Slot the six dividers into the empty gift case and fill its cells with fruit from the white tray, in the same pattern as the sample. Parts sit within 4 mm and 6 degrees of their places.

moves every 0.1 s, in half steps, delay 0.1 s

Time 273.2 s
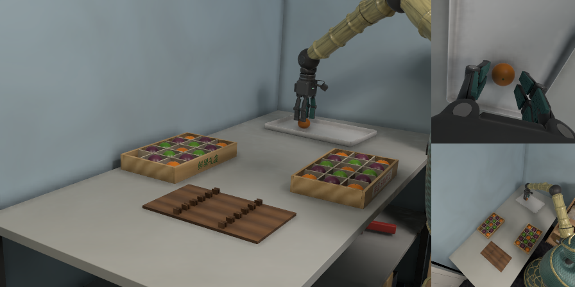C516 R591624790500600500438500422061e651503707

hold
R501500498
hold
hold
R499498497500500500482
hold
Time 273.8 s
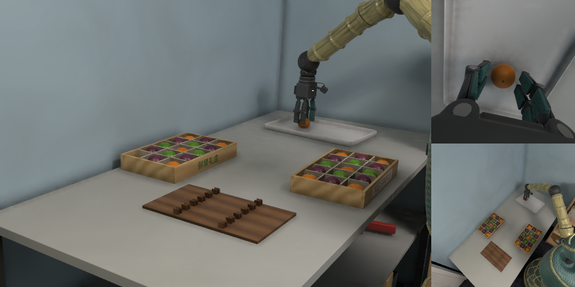C516 R591626790500600500438500422061e651504707

hold
hold
R500498500500500500496
hold
hold
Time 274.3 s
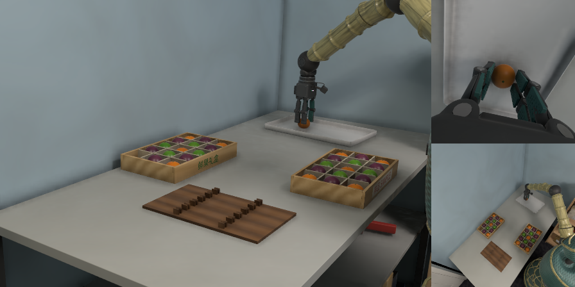C516 R591626790500600500438499422044e651504707

hold
R501488498
R501474498
R499452497
R496434494
R481420480
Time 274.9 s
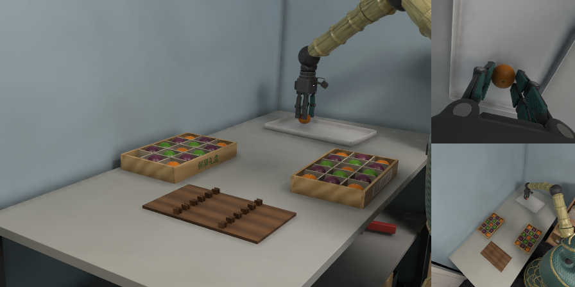C516 R591619790500600500438499422044e652501706

R463420462
R441442443501498498500e481456466
R428468428501496498500
R424488422500496500500
R422496423500496500500
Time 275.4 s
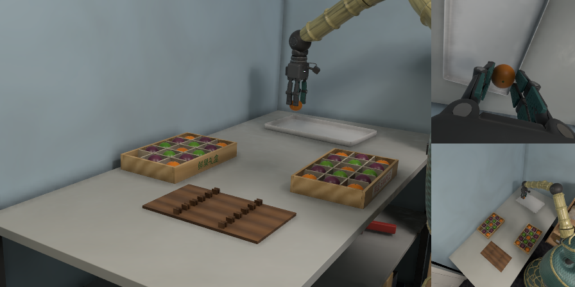C516 R578605776500600500439500420044e648489698

R422496421500496500500
R421498420500496500500
R421498420499496502500
R422498421497496501500
R424498422498496499500
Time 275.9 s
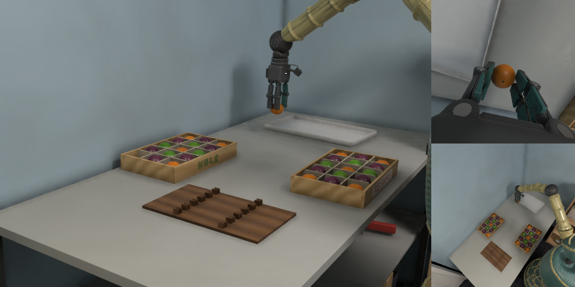C516 R557604755500600500442500418044e635484688

R422500421500496500500
R422500421
R421496420499496502500e456500468
R423496424e457502469
R423498424500496500500e453502464
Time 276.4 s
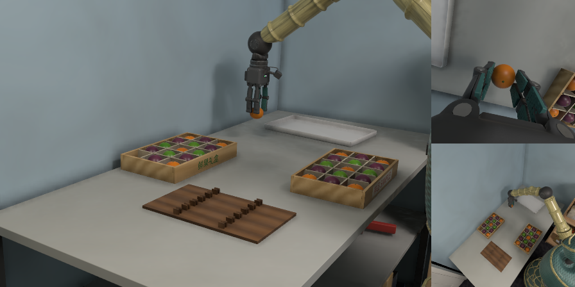C516 R536604734500600500445500416044e621483678

R421500420500496500500e448504460
R421500420500496500500
R422498421499496502500
R424498422499496502500
R422498421500496500500
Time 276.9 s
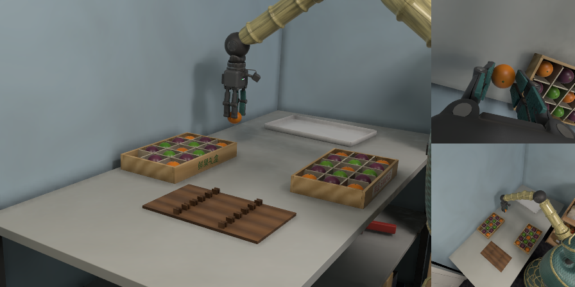C516 R517604715500600500448500415044e607484667

R422498423500496500500
R421498420499496502500
R424500422
R422500423500496500500
R420500422500496500500
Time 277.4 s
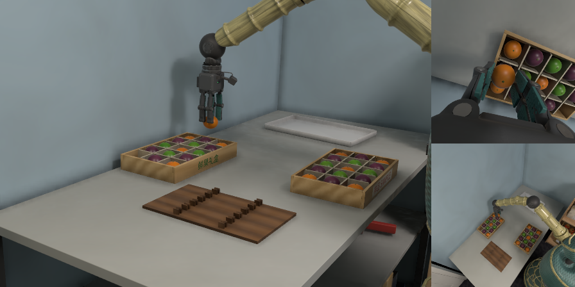C516 R494604692500600500451500413044e593488655

R422500421500496500500
R424498422499496502500
R431498432499496502500
R437500437
R446500446502498501500
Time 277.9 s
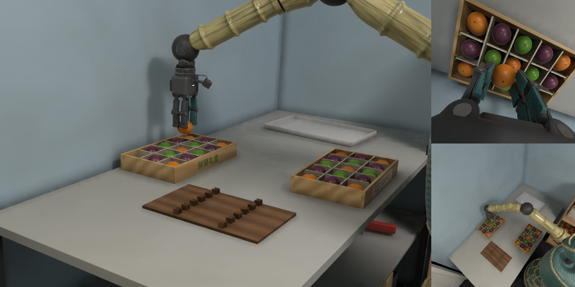C516 R474604672501600500454500411044e580497643

R455500454502498501500
R464498463499498502500
R473500474499498502500
R484500483
R492498489
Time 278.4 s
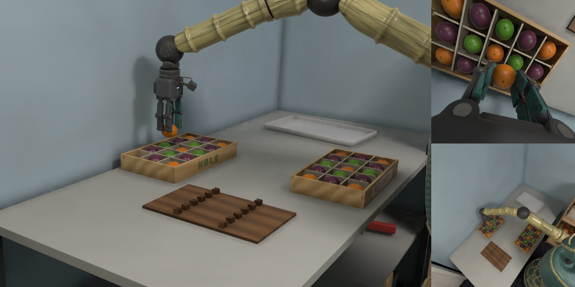C516 R464604662500600500456500410044e573504635

R495496496
hold
hold
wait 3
R502500501
hold
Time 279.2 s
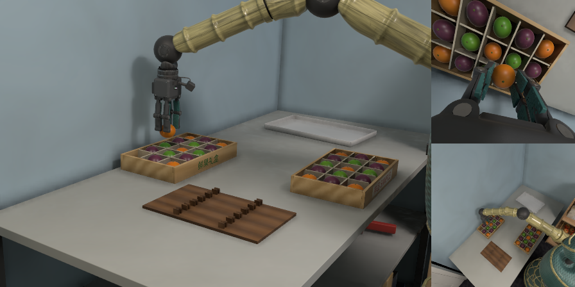C516 R463604661500600500456500410044e573505635

R502500501
hold
hold
R500498500
B500500505
B500500517
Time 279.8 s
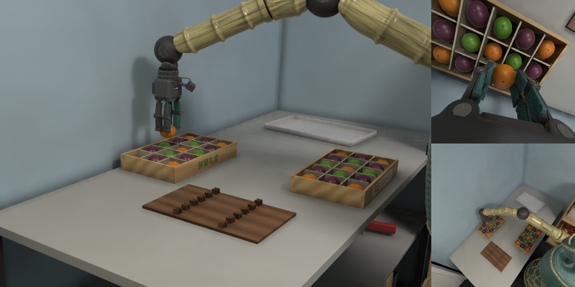C516 R463605661500600500456500410044e573505635

B500500530
R496500494 B500500533
B500500523
hold
R505498509
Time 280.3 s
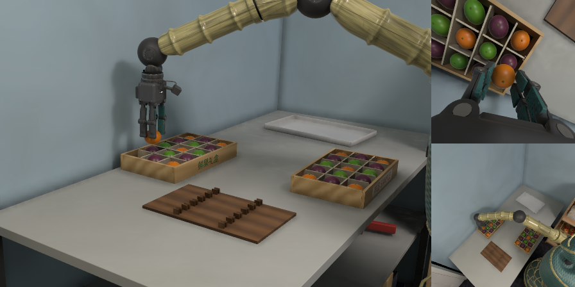C516 R453605642500600500464500407044e565505626

hold
hold
hold
R501498498
hold
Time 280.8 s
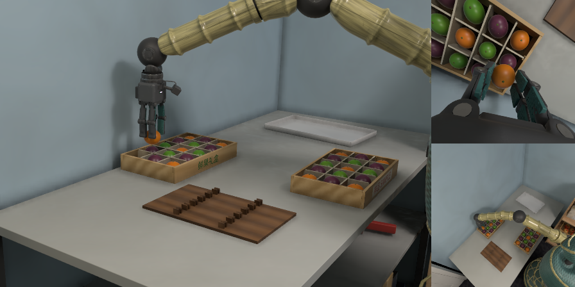C516 R453605643500600500464500407044e565505626

hold
R492500503
R480500508
R464506516
R452512522
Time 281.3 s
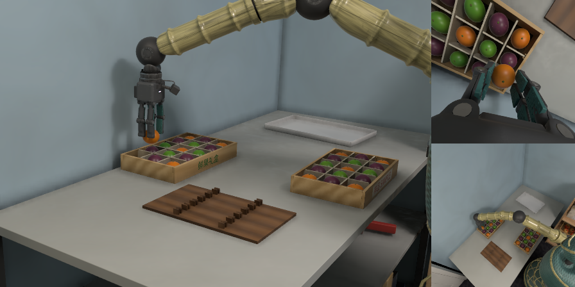C516 R452604643500600500464500407044e564508626

R457520520
R469526514
R484520506
R495512502
hold
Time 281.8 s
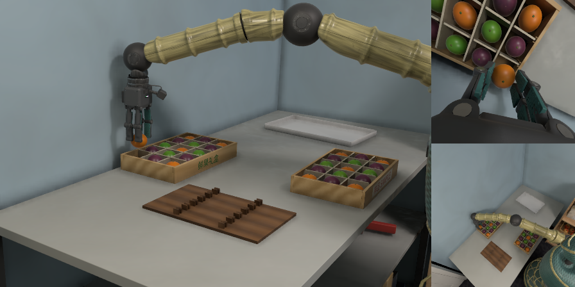C516 R442609648500600500464500407044e557525627

R501502498
hold
hold
hold
hold
hold
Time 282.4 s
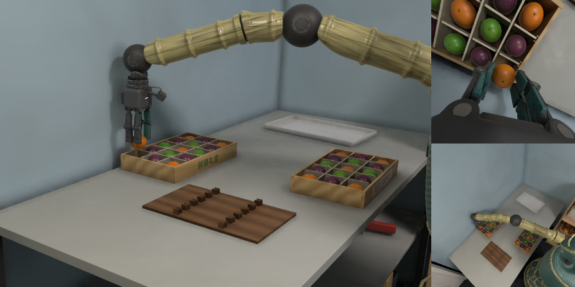C516 R442610648500600500464500407044e557525627

hold
hold
R501498498
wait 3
R500506500
R500514500
R500526500
R500534500
R501534498
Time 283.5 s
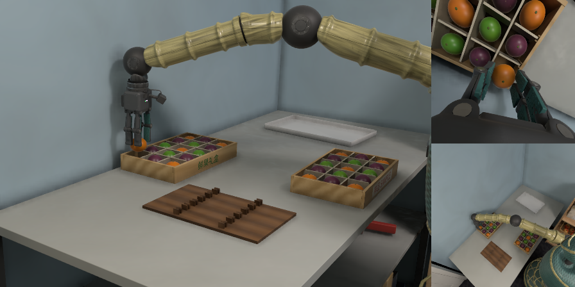C516 R442612648500600500464500407044e557526627

R500526500
R500516500
R502510501
hold
R501500498500500500513
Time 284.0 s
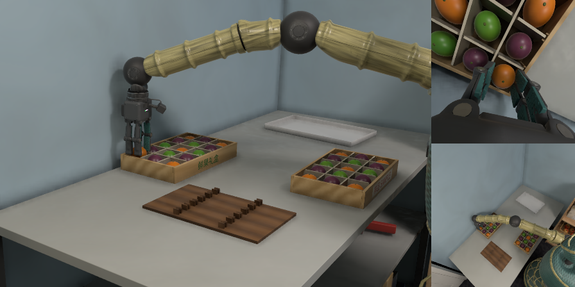C516 R442620648500600500464500407044e556530627

hold
hold
hold
hold
hold
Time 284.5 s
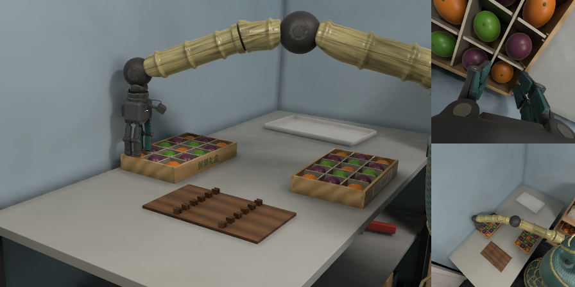C516 R442620648500600500464500407057e556530627

hold
hold
hold
hold
hold
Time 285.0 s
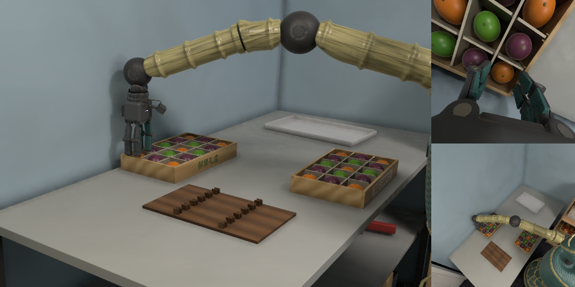C516 R442620648500600500464500407057e556530627

hold
hold
hold
R500490500
R500476500
R503454499
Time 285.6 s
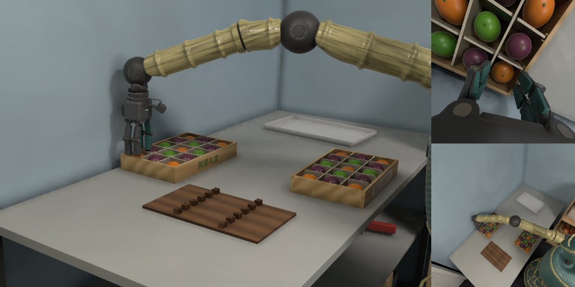C516 R442619648500600500464500407057e556529627

R507436499500500500510
R526420497
R545416495500500500516
R559420493
R563436492500500500508
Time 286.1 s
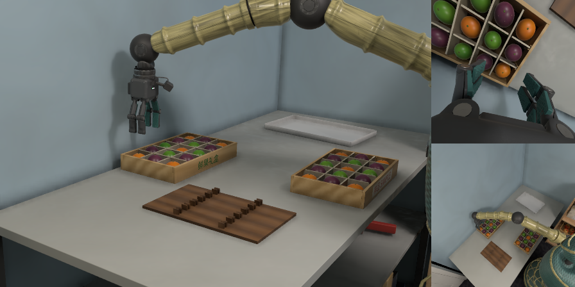C516 R449600647499600500464500407078e561513627

R559452493
R550460493499500497504
R540468495
R529476496
R519486498
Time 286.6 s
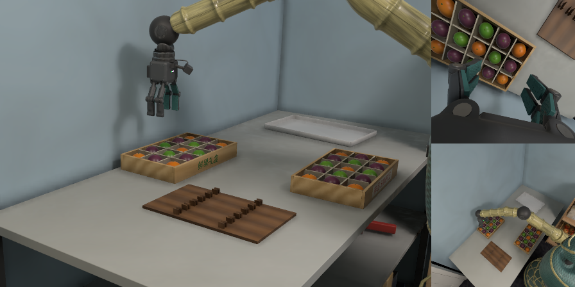C516 R461589645499600500464500407089e573491626

R509492500
R504498500
hold
hold
hold
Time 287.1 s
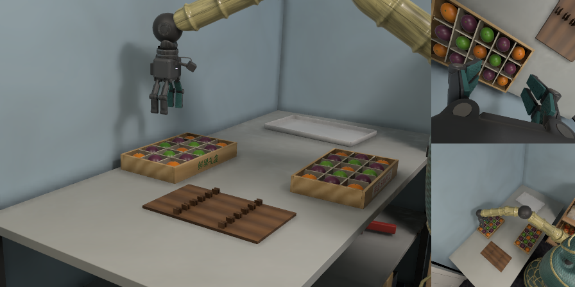C516 R464587645500600500464500407089e575488626

hold
hold
hold
hold
hold
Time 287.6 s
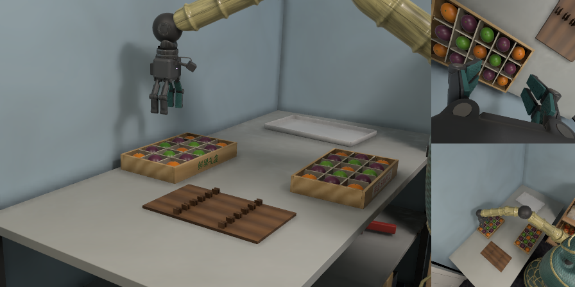C516 R464587645500600500464500407089e575488626

done
